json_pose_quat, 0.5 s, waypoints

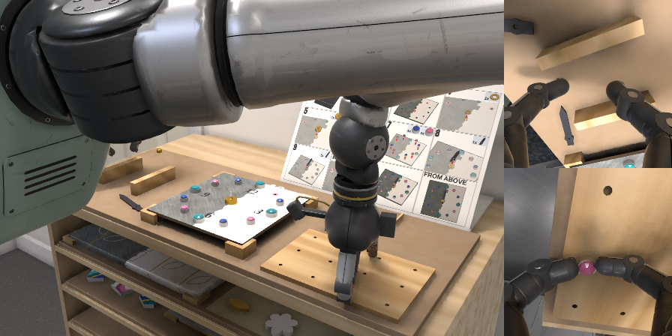R 385 -307 20, 0 0 -100, 95 30 0, 13, tips 0 -17 129, 23 102 129, 0 14 131, -23 102 129. L 494 312 92, 0 0 -100, 91 -42 0, 33, tips 0 26 145, 23 -101 131, 0 -25 147, -23 -102 129. Base. Camera -210 -577 465, 75 56 -36, 59 -80 -1
{"right": {"position": [0.385, -0.307, 0.020], "rotation": [0.001, -0.592, -0.806, -0.002], "gripper": 0.013, "thumb": [0.000, -0.017, 0.129], "index": [0.023, 0.102, 0.129], "middle": [0.000, 0.014, 0.131], "ring": [-0.023, 0.102, 0.129]}, "left": {"position": [0.494, 0.312, 0.092], "rotation": [0.001, 0.843, 0.537, -0.001], "gripper": 0.033, "thumb": [0.000, 0.026, 0.145], "index": [0.023, -0.101, 0.131], "middle": [0.000, -0.025, 0.147], "ring": [-0.023, -0.102, 0.129]}, "base": [0.000, 0.000, 0.000]}

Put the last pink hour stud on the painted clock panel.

{"right": {"position": [0.385, -0.308, 0.033], "rotation": [0.002, -0.592, -0.806, -0.002], "gripper": 0.000, "thumb": [0.000, -0.012, 0.126], "index": [0.023, 0.094, 0.137], "middle": [0.000, 0.007, 0.127], "ring": [-0.023, 0.094, 0.136]}, "left": {"thumb": [0.000, 0.027, 0.145], "index": [0.023, -0.104, 0.128], "ring": [-0.023, -0.103, 0.129]}}
